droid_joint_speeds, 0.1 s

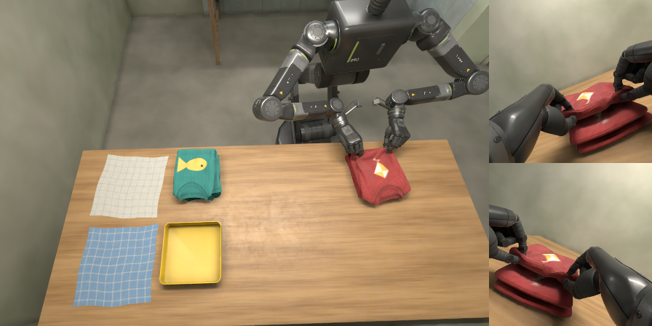R joints 68 45 -110 133 -28 -77 117, 424 -68 75, 56 34 -75, 80 0 60, 0, tips 17 38 123, 17 56 124, 7 45 63, -10 43 56, -22 42 51. L joints 62 43 -102 132 -27 -77 111, 424 56 74, 56 -34 -76, -80 0 -60, 0, tips 13 -40 123, 16 -57 125, 6 -45 62, -10 -43 56, -22 -42 51. Torso joints 269. Base. Camera 849 -618 1074, -42 6 -91, 16 99 -1

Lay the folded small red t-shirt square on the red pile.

[0.00, 0.00, 0.00, 0.00, 0.00, 0.00, 0.00, 1.00, 0.000, 0.000, 0.000, 0.000, 0.000, 0.000, 0.000, 0.000, 0.000, 0.000, 0.000, 0.000, 0.000, 0.000, 0.000, -0.04, 0.00, -0.03, 0.01, -0.13, -0.04, 0.00, 1.00, 0.000, 0.000, 0.000, 0.000, 0.000, 0.000, 0.000, 0.000, 0.000, 0.000, 0.000, 0.000, 0.000, 0.000, 0.000, 0.001, 0.000, 0.000, 0.00]
